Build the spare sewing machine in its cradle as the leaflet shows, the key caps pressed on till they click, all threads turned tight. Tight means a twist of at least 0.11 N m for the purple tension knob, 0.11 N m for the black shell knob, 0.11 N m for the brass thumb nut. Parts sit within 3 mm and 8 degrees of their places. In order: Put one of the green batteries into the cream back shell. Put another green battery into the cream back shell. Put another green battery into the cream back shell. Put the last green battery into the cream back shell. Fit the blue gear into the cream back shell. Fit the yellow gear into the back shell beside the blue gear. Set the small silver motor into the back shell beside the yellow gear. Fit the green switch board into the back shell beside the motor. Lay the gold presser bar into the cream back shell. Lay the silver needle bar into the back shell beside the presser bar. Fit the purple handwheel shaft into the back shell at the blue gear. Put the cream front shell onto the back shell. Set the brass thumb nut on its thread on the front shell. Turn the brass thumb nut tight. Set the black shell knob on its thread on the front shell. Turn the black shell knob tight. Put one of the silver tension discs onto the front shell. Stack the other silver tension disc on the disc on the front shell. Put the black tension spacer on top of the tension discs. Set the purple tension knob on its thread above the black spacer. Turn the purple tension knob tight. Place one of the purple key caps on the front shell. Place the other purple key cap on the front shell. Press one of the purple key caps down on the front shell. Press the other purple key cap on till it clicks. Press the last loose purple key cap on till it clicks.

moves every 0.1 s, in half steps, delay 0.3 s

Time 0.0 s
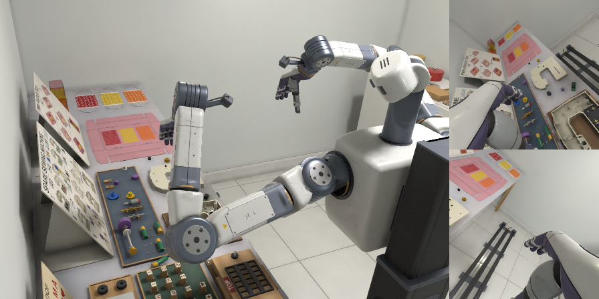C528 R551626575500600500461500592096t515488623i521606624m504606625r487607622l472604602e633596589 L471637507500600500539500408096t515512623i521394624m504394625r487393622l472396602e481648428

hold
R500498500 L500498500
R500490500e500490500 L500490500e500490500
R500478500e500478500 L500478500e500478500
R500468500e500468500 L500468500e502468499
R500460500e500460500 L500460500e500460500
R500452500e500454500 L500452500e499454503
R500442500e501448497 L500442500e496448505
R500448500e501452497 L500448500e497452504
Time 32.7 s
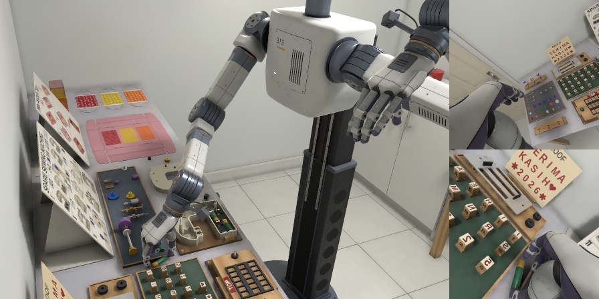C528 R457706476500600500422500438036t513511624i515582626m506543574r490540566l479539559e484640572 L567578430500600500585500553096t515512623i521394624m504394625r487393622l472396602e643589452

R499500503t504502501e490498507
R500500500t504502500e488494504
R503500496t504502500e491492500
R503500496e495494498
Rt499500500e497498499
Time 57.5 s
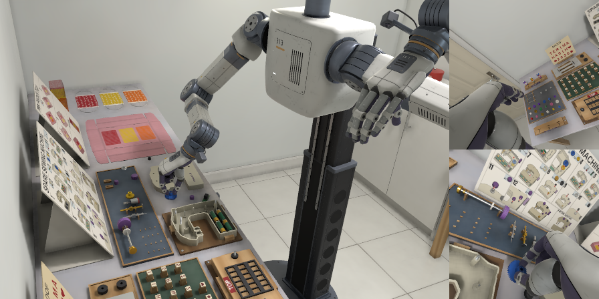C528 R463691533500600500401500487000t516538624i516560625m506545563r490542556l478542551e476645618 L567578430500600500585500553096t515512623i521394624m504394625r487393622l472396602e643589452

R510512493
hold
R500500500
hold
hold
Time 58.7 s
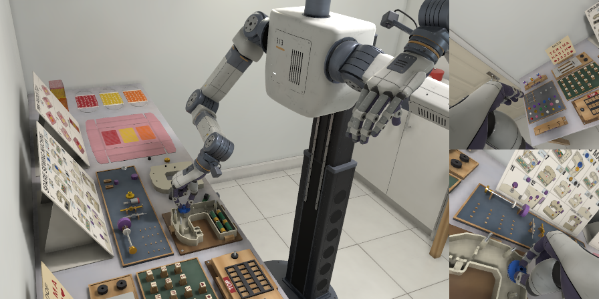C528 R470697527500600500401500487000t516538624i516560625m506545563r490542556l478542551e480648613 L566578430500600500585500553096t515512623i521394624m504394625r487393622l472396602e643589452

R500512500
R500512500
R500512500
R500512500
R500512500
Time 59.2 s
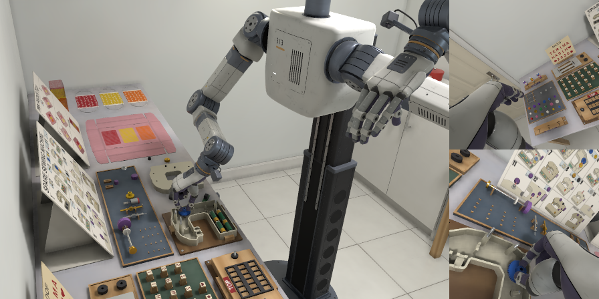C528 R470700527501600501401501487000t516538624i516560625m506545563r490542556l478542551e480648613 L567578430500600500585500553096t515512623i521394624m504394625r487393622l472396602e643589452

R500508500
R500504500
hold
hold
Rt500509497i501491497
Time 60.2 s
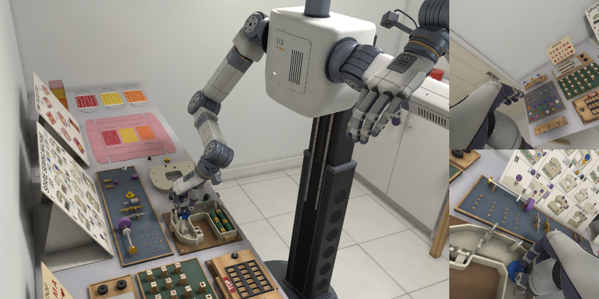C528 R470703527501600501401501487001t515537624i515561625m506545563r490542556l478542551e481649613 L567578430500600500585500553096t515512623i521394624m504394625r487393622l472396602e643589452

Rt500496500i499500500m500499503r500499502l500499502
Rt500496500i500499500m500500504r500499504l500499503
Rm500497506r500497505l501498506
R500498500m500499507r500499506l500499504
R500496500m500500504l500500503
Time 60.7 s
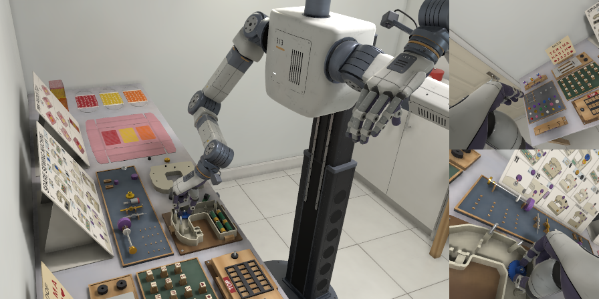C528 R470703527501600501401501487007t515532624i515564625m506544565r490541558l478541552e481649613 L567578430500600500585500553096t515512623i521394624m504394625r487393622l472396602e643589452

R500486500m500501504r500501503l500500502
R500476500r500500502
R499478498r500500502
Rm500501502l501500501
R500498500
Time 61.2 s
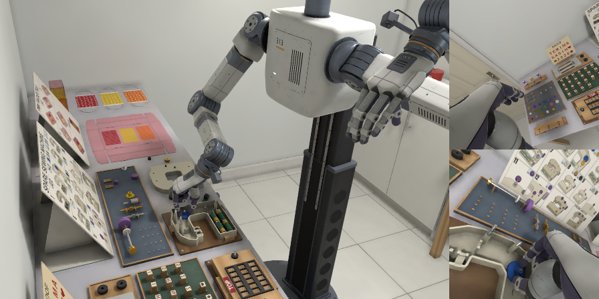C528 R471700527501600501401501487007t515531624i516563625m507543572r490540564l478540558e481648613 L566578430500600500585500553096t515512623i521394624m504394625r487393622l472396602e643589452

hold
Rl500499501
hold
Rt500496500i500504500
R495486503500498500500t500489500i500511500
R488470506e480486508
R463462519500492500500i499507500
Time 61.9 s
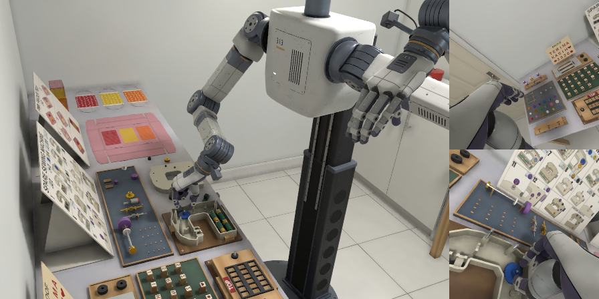C528 R470699527501600501401501487009t515530624i516564625m507544574r490540566l478539559e480648613 L567578430500600500585500553096t515512623i521394624m504394625r487393622l472396602e643589452

R439464534500486500500
R415476548500478500500
R404488554499470498500
R398496559497466499500e456434590
R399498557498466501500
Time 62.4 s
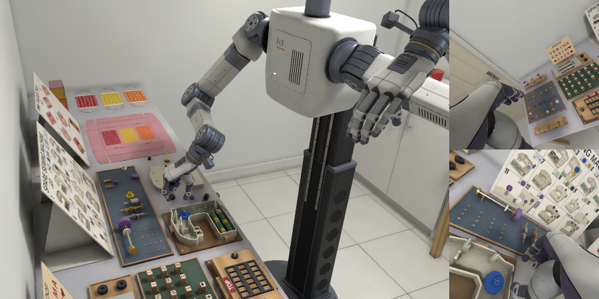C528 R459691533500600501403501478024t515520624i515574625m507544574r490540566l478539559e473642622 L567578430500600500585500553096t515512623i521394624m504394625r487393622l472396602e643589452

R399500557498466501500
R399502557500464500500
R404512554498470501500
R416522547498478501500
R440528536498486501500
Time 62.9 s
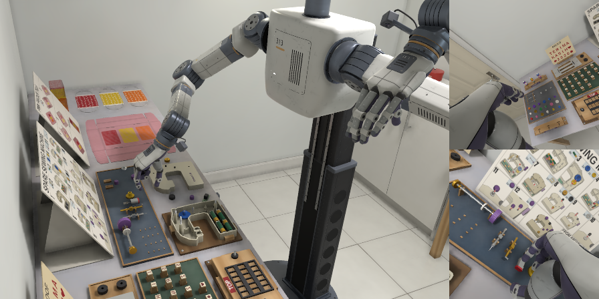C528 R434691547501600501414501450024t515520624i515574625m507544574r490540566l478539559e464626641 L567578430500600500585500553096t515512623i521394624m504394625r487393622l472396602e643589452

R458526524500490500500
R479520511
hold
hold
hold
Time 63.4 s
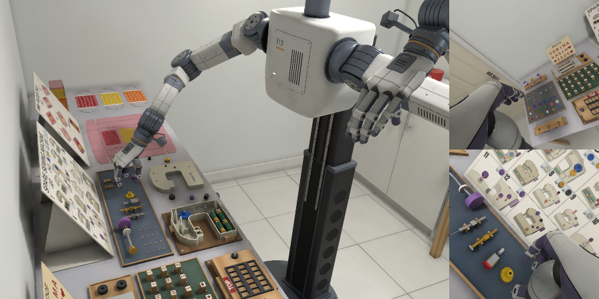C528 R419697555501600500421501439024t515520624i515574625m507544574r490540566l478539559e463621645 L566578430500600500585500553096t515512623i521394624m504394625r487393622l472396602e643589452

R508518494498500501500t500504500i500497500
R511538490t500506500i500495500e503516485
R511542490
R504532494t500504500i500495500
R502518499t500504500i500495500
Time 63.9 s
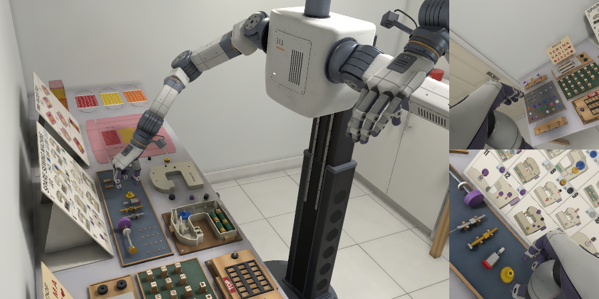C528 R421700554500600500421500439020t515523624i515572625m507544574r490540566l478539559e464623644 L567578430500600500585500553096t515512623i521394624m504394625r487393622l472396602e643589452

Rt500504500i500495500
Rt499504500i500495500
Rt500504500i501495500
Rt500504500i501495500
Rt500504500i500495500
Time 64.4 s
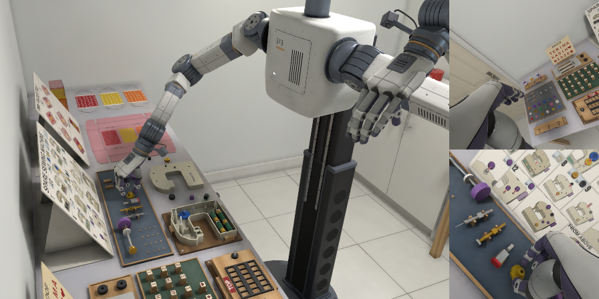C528 R421705554500600500421500439010t515529624i515564625m507544574r490540566l478539559e464625642 L567578430500600500585500553096t515512623i521394624m504394625r487393622l472396602e643589452

Rt500504500i500495500
Rt500504500i501495500
Rt500502499i500497499
Rt501506498i501494498m500500498r500500499l500500499
Rt501510496i502490496m500500497r500500497l501500497
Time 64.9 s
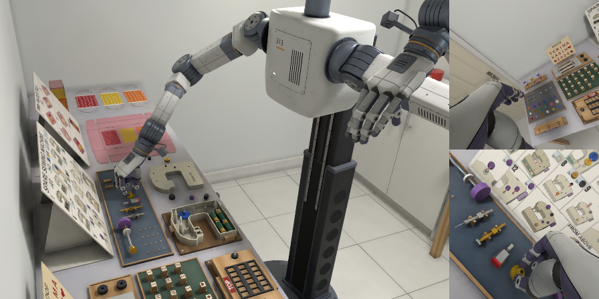C528 R421705554500600500421500439002t515534625i516558626m507544574r490540566l478539559e464625643 L567578430500600500585500553096t515512623i521394624m504394625r487393622l472396602e643589452

Rt501512496i502489496m500500497
Rm500500497r500500497l501501497
R502490499m500500497r500500497l501501497
R507472496m500500497
R523454488500498500500m500500497r500500497l500500498
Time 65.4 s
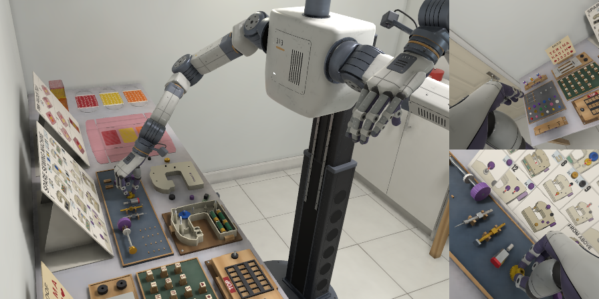C528 R421705554500600500421500439001t515535624i516557625m507544571r490540563l479539556e464625643 L566578430500600500585500553096t515512623i521394624m504394625r487393622l472396602e643589452

R548444480500494500500
R577446470500488500500m500500497r500501497l500500498
R597458461500478500500
R610476455500470500500t502511497m500500497r500501498l500501498
R613490453500464500500e501510484
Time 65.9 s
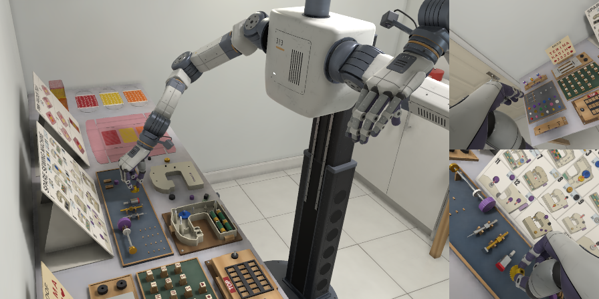C528 R430694550500600499423499436001t515535624i516557625m507544567r490540559l479540553e464623645 L566578430500600500585500553096t515512623i521394624m504394625r487393622l472396602e643589452

R615498452500464500500e500514478
R611500454502464499500m500501498r499501499l500501499
R610506455502464499500
R602514459500468500500
R585522465499474498500
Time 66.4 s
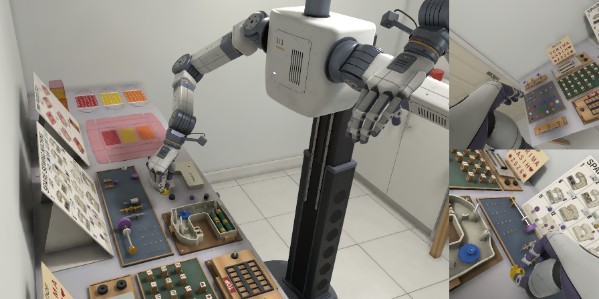C528 R458691539500600500445499417001t515535624i516557625m507545563r490541557l478541551e465626641 L566578430500600500585500553096t515512623i521394624m504394625r487393622l472396602e643589452

R558526477499484498500
R530522489500492500500
R512512496500496500500
hold
R500500500
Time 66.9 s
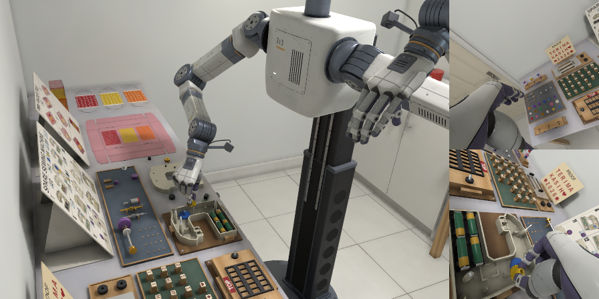C528 R476696532500600500462500408001t515535624i516557625m507545562r490542556l478542551e467633634 L567578430500600500585500553096t515512623i521394624m504394625r487393622l472396602e643589452

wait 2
R500504500501500497500
R500510500502502495500
R500514500
R500514500
R500512500
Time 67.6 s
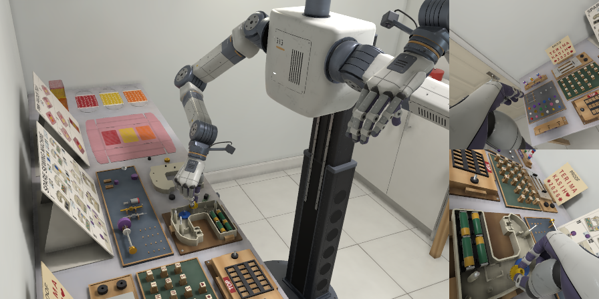C528 R477697531501600500462501407001t515535624i516557625m507545562r490542556l478542551e467633634 L567578430500600500585500553096t515512623i521394624m504394625r487393622l472396602e643589452

R500512500
R500512500
R500512500
R500512500
R500512500
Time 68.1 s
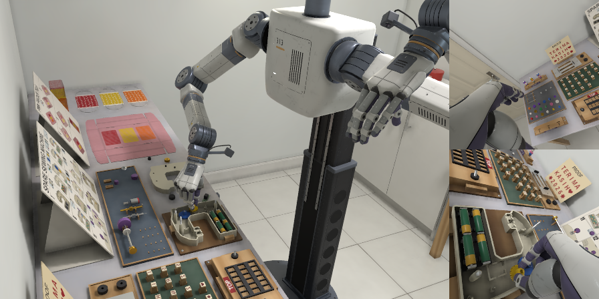C528 R477700531502600501462501408001t515535624i516557625m507545562r490542556l478542551e468634634 L567578430500600500585500553096t515512623i521394624m504394625r487393622l472396602e643589452

R500510500
hold
hold
Rt502510497i501490497r500501500
Rt501505499i501496499
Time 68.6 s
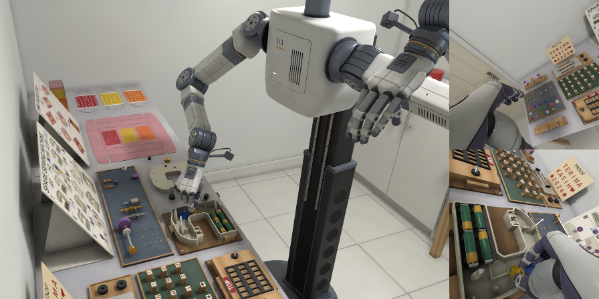C528 R477703531502600501462501408001t515535624i516557625m507545562r490542556l478542551e469635633 L567578430500600500585500553096t515512623i521394624m504394625r487393622l472396602e643589452

Rt500499500i500501500r500499500
R500500500t500497500i500502500r500499500
Rt500496500i500504500
Ri500503500
Rt500499500i500503500m500500502r500500502l500499501
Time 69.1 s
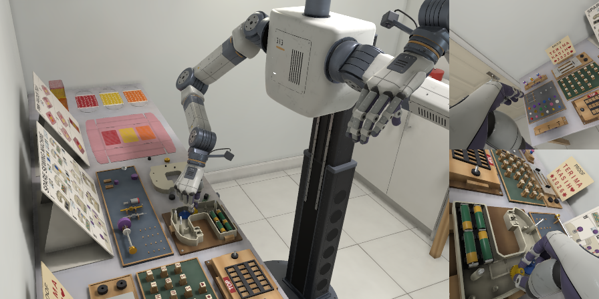C528 R477703531502600501462501408004t515533624i516559626m507545562r490542556l478542550e469635633 L567578430500600500585500553096t515512623i521394624m504394625r487393622l472396602e643589452

Ri499502500m500500504r500500504l501498505
Rm500498508r500499503l500499504
R500498500i499501500m500499504r500499506l501498504
Rm500498505l501499504
R500488500m499499504r500500504l501500504
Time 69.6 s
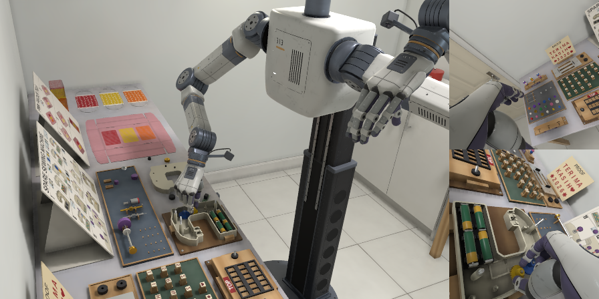C528 R477703531502600501462501408008t515531624i516563626m507545567r490541560l478540554e469635633 L567578430500600500585500553096t515512623i521394624m504394625r487393622l472396602e643589452

R500476500r500500502
R500476500m500500502r500500502l500500502
Rm500501502e489490501
hold
hold
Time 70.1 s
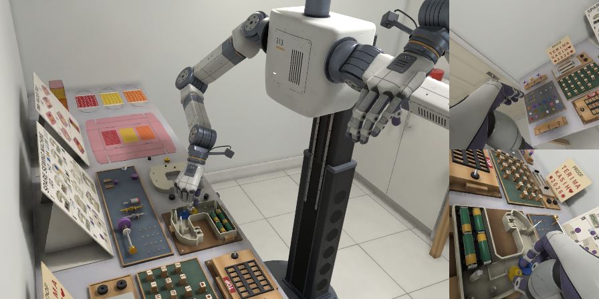C528 R477699531502600501462501408007t516531624i515563626m506543573r490540565l479539559e468634634 L566578430500600500585500553096t515512623i521394624m504394625r487393622l472396602e643589452

R492484502499500498500t500498500i500502500
R480466506498504496500t500486500i500514500
R453460513495510491500t500474500i500525500
R428468521493520486500t500474500i500526500
R405480529485532479500
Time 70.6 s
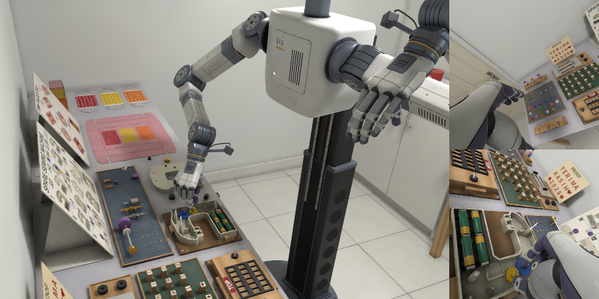C528 R475696532503600500461501408013t515527624i515567626m506544574r490540566l479539560e466631635 L567578430500600500585500553096t515512623i521394624m504394625r487393622l472396602e643589452

R393490533477544473500i500506499
R388498535476548470500
R386502536476548470500
R386506536476548470500
R389512534476546470500
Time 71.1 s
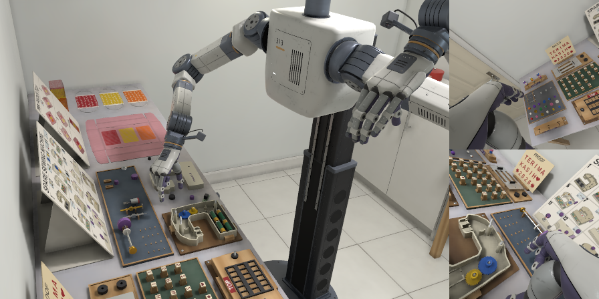C528 R453691538520597483436499423052t515501624i515592625m506544574r490540566l479539560e465624645 L566578430500600500585500553096t515512623i521394624m504394625r487393622l472396602e643589452

R401526531480534479500e493490499
R416538525488522490500e486492487
R438538519494512496500e488498481
R461530511495508498500e492502484
R480516506
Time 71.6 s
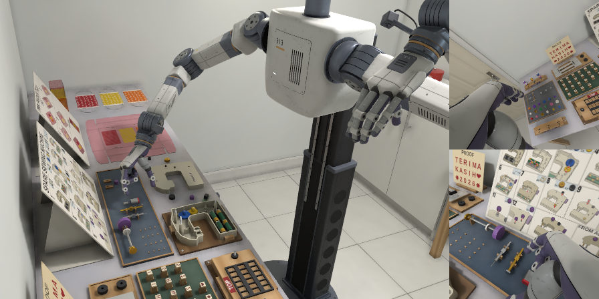C528 R428695545529586458415503447052t515501624i515593625m506544574r490540566l479539560e464620648 L566578430500600500585500553096t515512623i521394624m504394625r487393622l472396602e643589452

hold
hold
hold
hold
hold
R505518493t500505500i500494500
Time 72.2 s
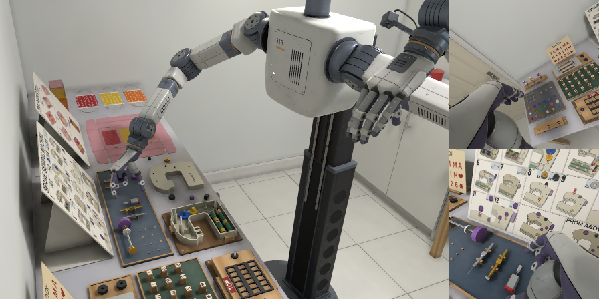C528 R422699546528585455413503450052t515501624i515593625m506544574r490540566l479539560e463620646 L567578430500600500585500553096t515512623i521394624m504394625r487393622l472396602e643589452

R507534487501500497500
R506538490t500505500i500494500
R502528495t500505500i500494500
R500516500t500505500i500494500
R500506500t500504500i500494500
Rt500504500i500494500
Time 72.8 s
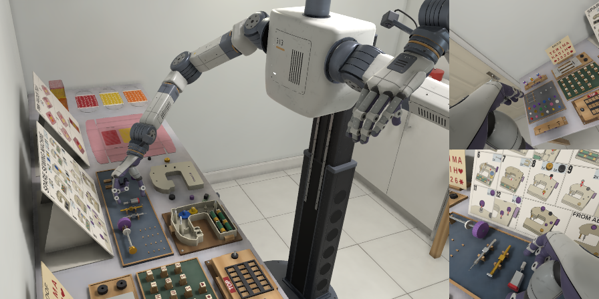C528 R423705544529585456413504450044t515506624i515586625m506544574r490540566l479539560e463623642 L567578430500600500585500553096t515512623i521394624m504394625r487393622l472396602e643589452

Rt500504500i500495500
Rt500504500i500495500
Rt500504500i500495500
Rt500499500i499500500
Rt500504500i500496500l500500499
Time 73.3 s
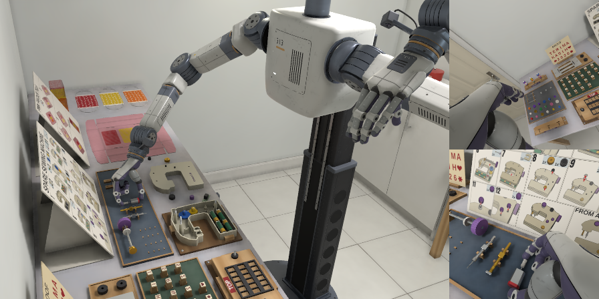C528 R423706544529585456413504450033t515512624i515578625m506544574r490540566l479539560e463624642 L567578430500600500585500553096t515512623i521394624m504394625r487393622l472396602e643589452

Rt501509499i501492499m500500497r500500497l501500498
Rt500512499i501489499l501500497
Ri501489498m500500497r500500497
Rt500512499i501487498m500500497r500500497l501501497
Rm500500497r500500497
Rm500500497r500500497l500500498
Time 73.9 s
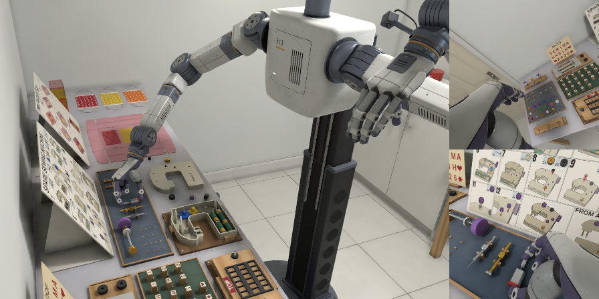C528 R423706544529585456413504450030t515515624i515576625m506544571r490540563l479539557e463624642 L567578430500600500585500553096t515512623i521394624m504394625r487393622l472396602e643589452

Rm500500497r500500497l500500498
R504492498
R508474498t501512498m500500497r500501497l500501498
R526454493
R554442488
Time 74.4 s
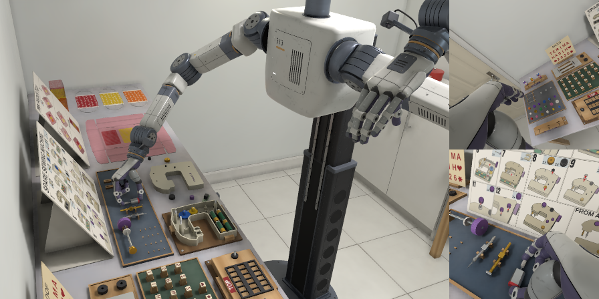C528 R423706544529585456413504450030t515515624i515576625m506544567r490540559l479540554e463624642 L567578430500600500585500553096t515512623i521394624m504394625r487393622l472396602e643589452

R584446479499500503500m500501498r500501499l500501499
R603456474496500506500
R614474473495498507500
R620488470494496510500r499501499
R623496468494494510500
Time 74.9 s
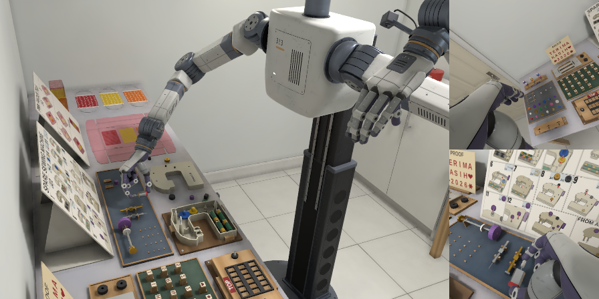C528 R436695541528585455413503450030t515515624i515576625m506544564r490542557l478541552e470627650 L566578430500600500585500553096t515512623i521394624m504394625r487393622l472396602e643589452

R623500468494494510500
R618504471495494507500
R611514475495496507500e572550492
R590520478496496506500
R562526484497498504500
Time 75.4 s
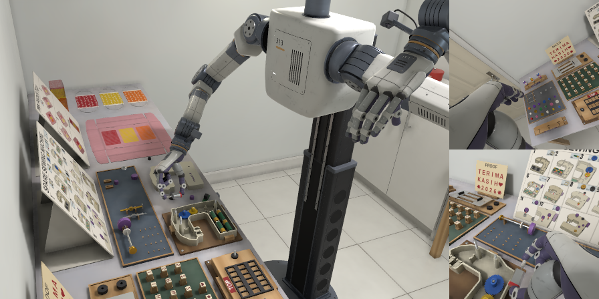C528 R466692534523585452415493447030t515515624i515576625m506545563r490542556l478541551e488641651 L566578430500600500585500553096t515512623i521394624m504394625r487393622l472396602e643589452

R533522490
R514514497
hold
hold
hold
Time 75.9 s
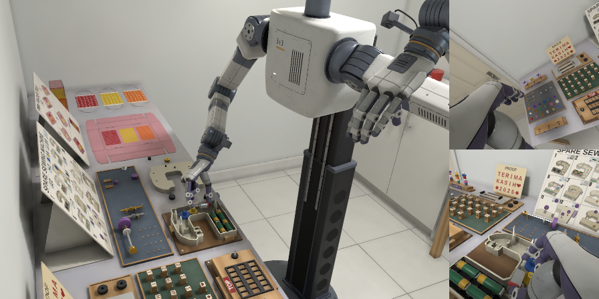C528 R483697530521584451417489446030t515515624i515576625m506545563r490542556l478541551e499648649 L567578430500600500585500553096t515512623i521394624m504394625r487393622l472396602e643589452

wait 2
R498502501500504500500
R496506502500508500500
R498508501500510500500
R500508500500510500500
R500508500
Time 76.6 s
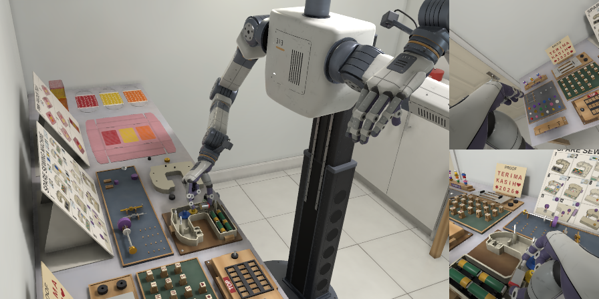C528 R482698530520584450415489448030t515515624i515576625m506545563r490542556l478541551e500649649 L566578430500600500585500553096t515512623i521394624m504394625r487393622l472396602e643589452

R500512500
R500514500
R500512500
R500512500
R500512500
